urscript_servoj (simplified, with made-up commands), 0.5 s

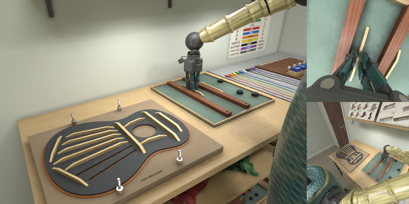R joints 132 44 32 102 -63 -62 44, 749 -343 34, 0 0 -100, -15 -99 0, 16. Torso joints 491. Base. Camera 62 554 501, 66 -60 -45, -68 -73 -2
servoj([2.3054, 0.7623, 0.5600, 1.7719, -1.1055, -1.0816, 0.7724])
rq_move(219)
set_torso([0.491])
set_base([0.000, 0.000, 0.0000])

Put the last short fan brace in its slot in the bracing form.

servoj([2.3018, 0.7612, 0.5580, 1.7714, -1.1067, -1.0766, 0.7728])
rq_move(255)
set_base([0.000, 0.000, 0.0003])
